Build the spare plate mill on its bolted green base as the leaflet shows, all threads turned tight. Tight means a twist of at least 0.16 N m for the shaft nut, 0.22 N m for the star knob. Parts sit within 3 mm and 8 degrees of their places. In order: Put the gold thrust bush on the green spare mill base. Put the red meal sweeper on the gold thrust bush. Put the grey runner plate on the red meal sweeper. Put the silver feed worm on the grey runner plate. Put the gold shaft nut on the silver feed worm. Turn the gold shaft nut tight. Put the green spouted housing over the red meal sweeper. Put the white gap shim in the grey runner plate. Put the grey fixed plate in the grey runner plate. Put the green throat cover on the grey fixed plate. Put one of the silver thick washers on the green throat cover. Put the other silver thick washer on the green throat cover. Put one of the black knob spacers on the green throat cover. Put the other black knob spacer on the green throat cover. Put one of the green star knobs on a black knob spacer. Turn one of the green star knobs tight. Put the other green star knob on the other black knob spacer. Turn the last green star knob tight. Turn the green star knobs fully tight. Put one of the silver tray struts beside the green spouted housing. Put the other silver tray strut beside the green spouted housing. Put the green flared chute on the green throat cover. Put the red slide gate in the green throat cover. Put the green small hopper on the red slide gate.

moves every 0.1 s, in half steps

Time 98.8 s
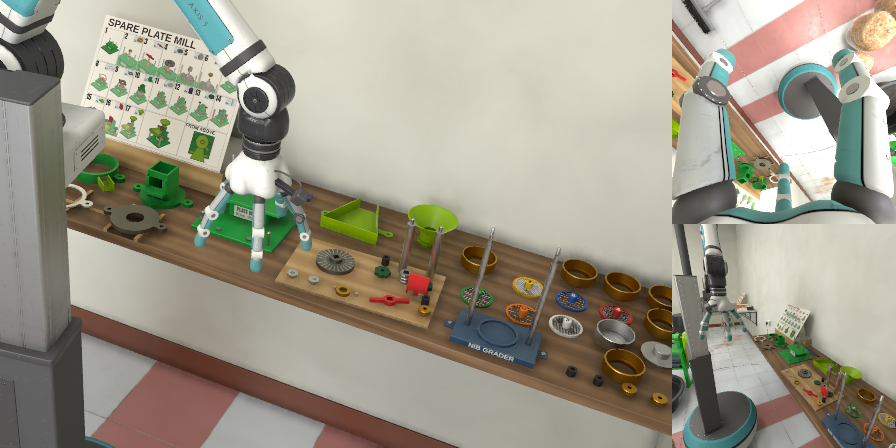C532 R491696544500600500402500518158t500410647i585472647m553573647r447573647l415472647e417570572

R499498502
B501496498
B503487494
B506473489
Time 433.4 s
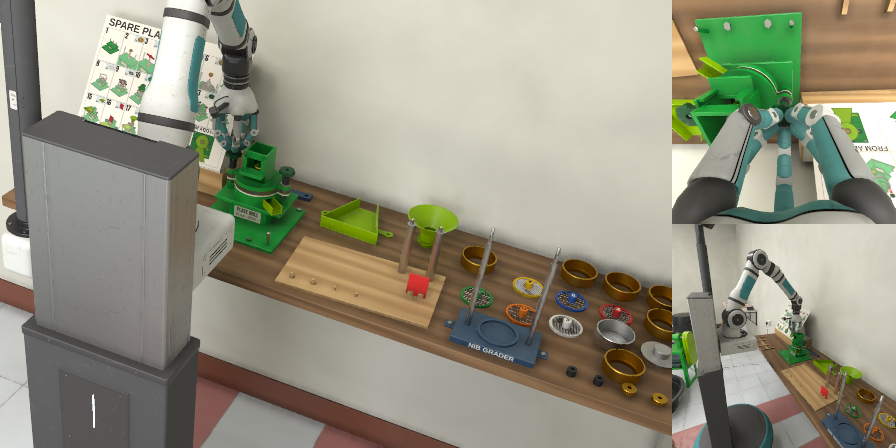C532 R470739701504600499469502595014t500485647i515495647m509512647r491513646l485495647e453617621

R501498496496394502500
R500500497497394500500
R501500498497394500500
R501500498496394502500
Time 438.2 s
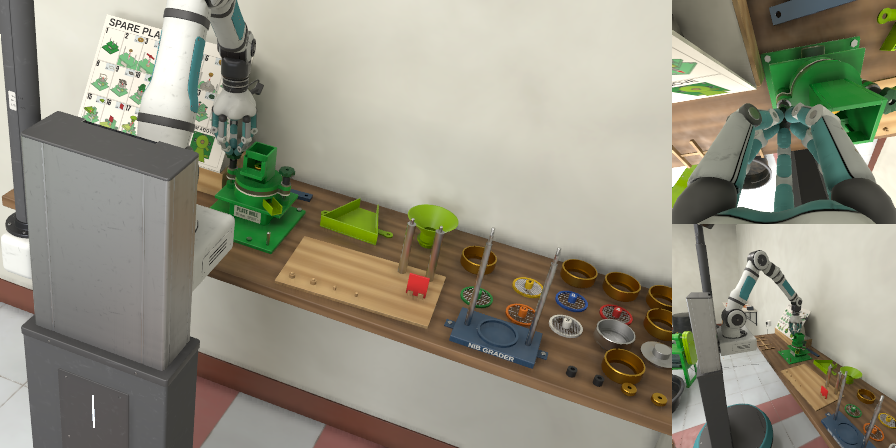C532 R470741701504600498511498401015t500485647i515495647m510513648r491512647l487494647e453617622

R503494497m501501501
Rt500499501m499499500
Rt500503498i498501498m498498498r500499499l498500500
R500498497500502500500i497502498m498498498r501498499l501503499
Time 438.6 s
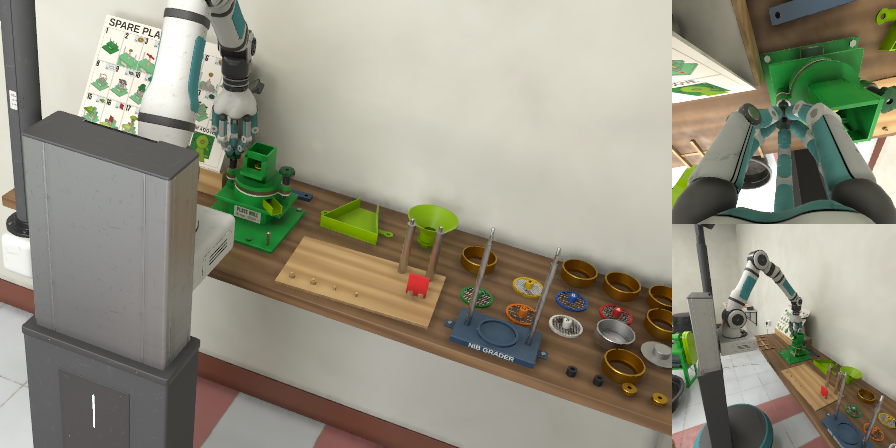C532 R470741701504600498510498401017t500483648i517494648m509513647r491514647l484492648e453617622

Ri497502498l501504499
Rl502503499
R503498497500498500500
R503498497500466500500
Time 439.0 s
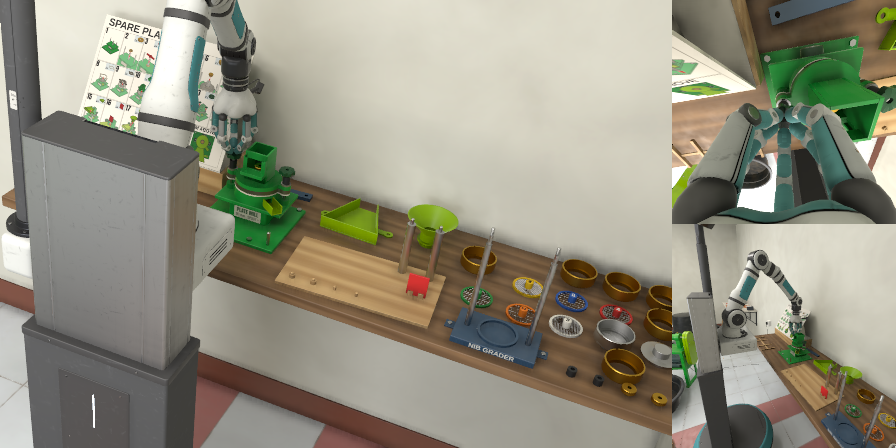C532 R470741701504600498513497401014t500485647i515495647m509512646r491512647l486495647e453617622

R501498498499424502500
R501500498496400502500i499500500
R501500498496394502500
R501498498496394502500
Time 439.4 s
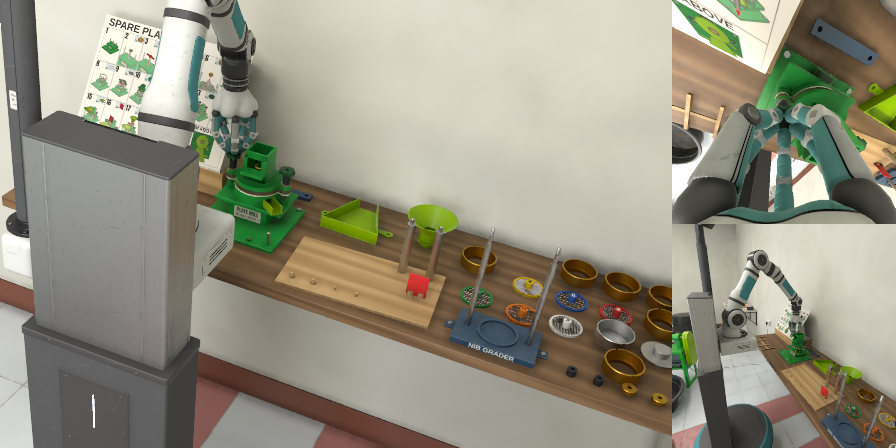C532 R470741701504600499575496434014t500485647i514495647m509512646r491512647l486495647e453617622

R501498496496394502500
R501498496496394502500
R501498498496394502500
R501498498496394502500
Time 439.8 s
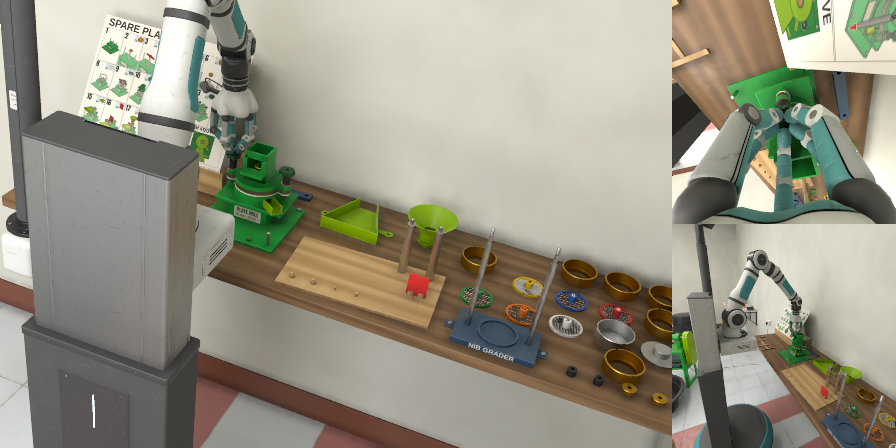C532 R470740701504600499600496506014t500485647i514495647m509512646r491512647l486495647e453617621

R503500497496394502500
R501500496496394502500
R500498497494396500500
R501498498494396500500
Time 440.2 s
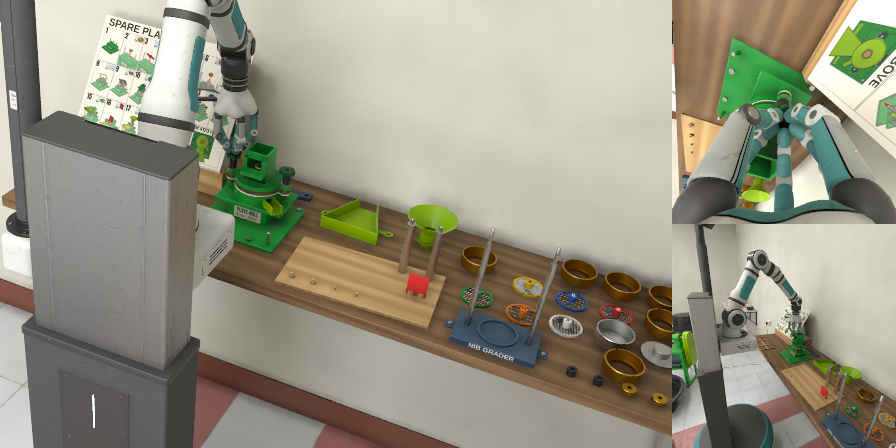C532 R470740701505600499567498574014t500485647i514495647m509512646r491512647l486495647e453617621

R501498498496394502500
R503498497496394502500
R501498496496394502500
R500498497496394502500
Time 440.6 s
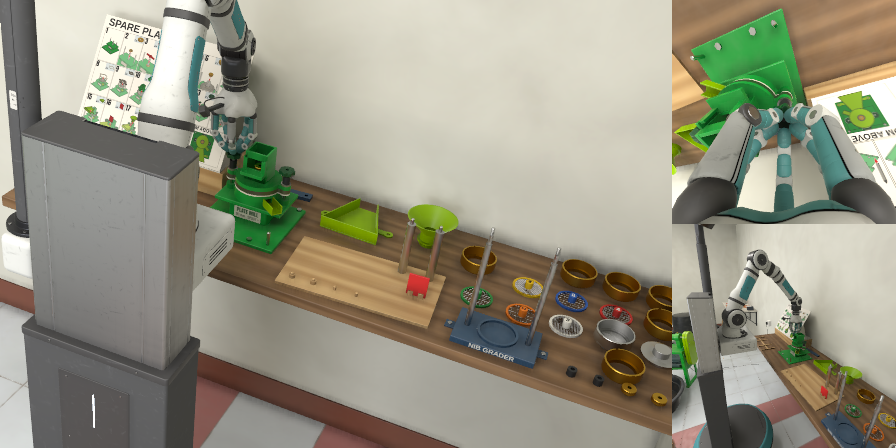C532 R470740701504600499496501600014t500485647i514495647m509512646r491512647l486495647e453617621

R501498498496394502500
R501498498494394500500
R501498498494394500500
R500498497496394502500
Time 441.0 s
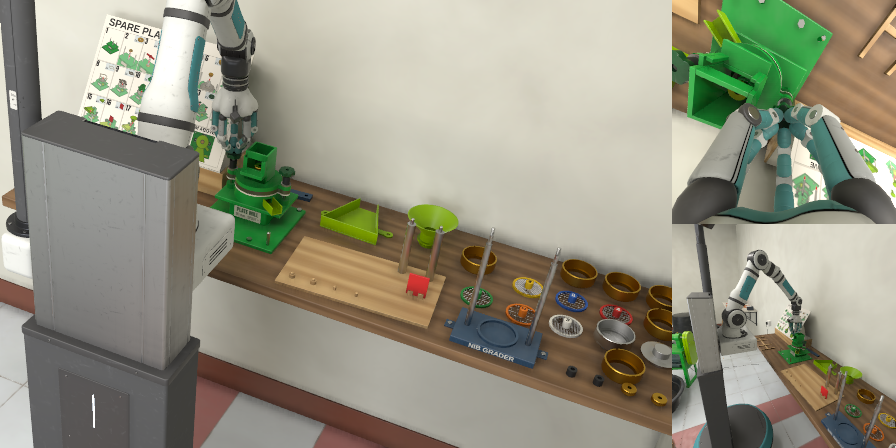C532 R470740701505600499427504568014t500485647i514495647m509512646r491512647l486495647e453617621

R501498496496394502500
R503498497496394502500
R501498498496394502500
R501500498496394502500
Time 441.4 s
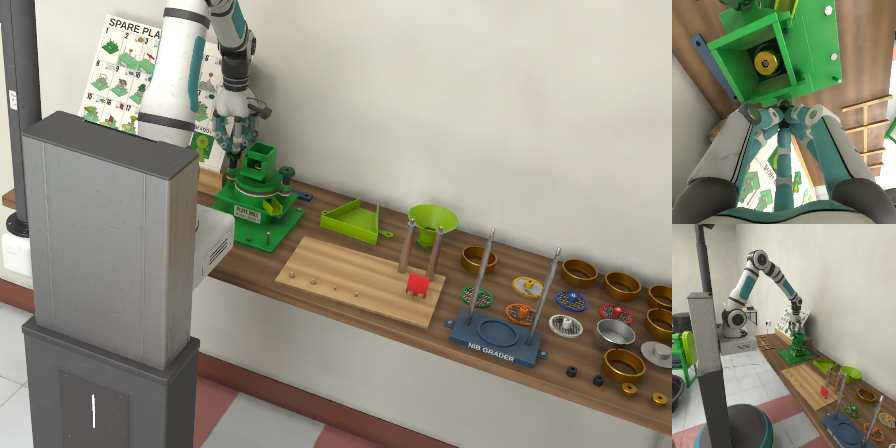C532 R470740701504600499400504497014t500485647i514495647m509512646r491512647l486495647e453617621

R501498496496394502500
R501498496496394502500
R501498498496394502500
R501498498494394500500
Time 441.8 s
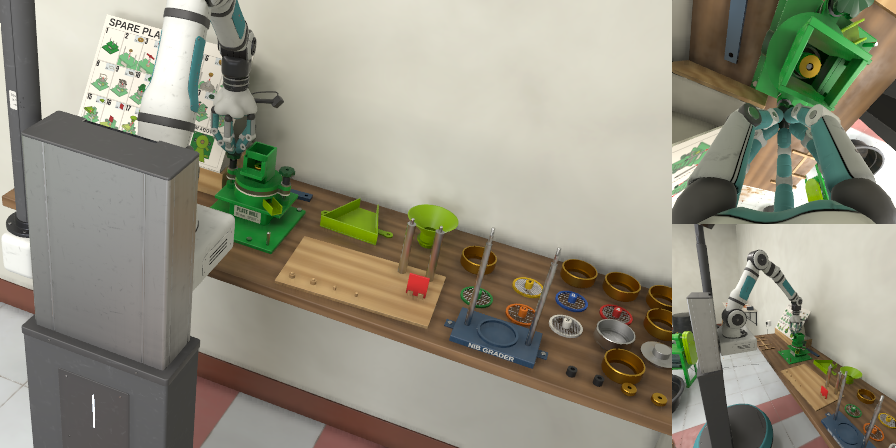C532 R470740701504600498431502428014t500485647i514495647m509512646r491512647l486495647e453617621

R501500498496400502500
R500510497499434502500
R501520496
R501518496500506500500
